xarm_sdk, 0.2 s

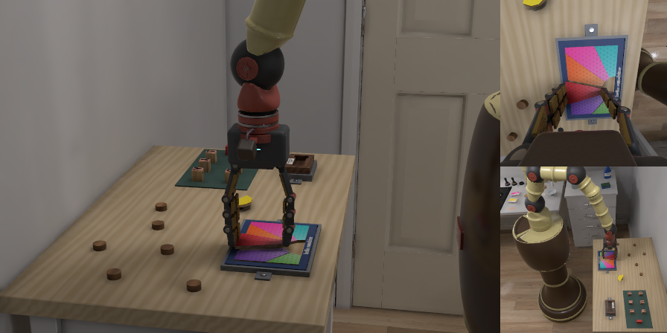R 503 -105 33, -1 1 -100, -100 2 2, 73. Base. Camera 330 1019 533, 16 -93 -32, -99 -16 -1
arm.set_servo_cartesian([502.9, -105.3, 33.4, 179.1, 0.6, -91.2])
arm.set_gripper_position(469)
base.move(0.0, 0.0, 0.0)

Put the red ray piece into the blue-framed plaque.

arm.set_servo_cartesian([503.2, -105.6, 30.7, 179.4, 0.2, -91.2])
arm.set_gripper_position(453)
base.move(0.3, 0.0, 0.0)
